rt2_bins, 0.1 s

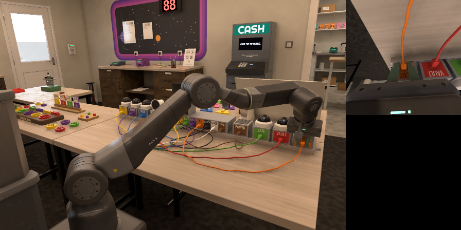R 694 -516 57, 50 -1 -86, 1 100 -1, 23. Base. Camera -304 -561 453, 80 53 -29, 55 -84 -3

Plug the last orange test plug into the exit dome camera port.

0 126 128 132 128 128 128 202 128 128 128
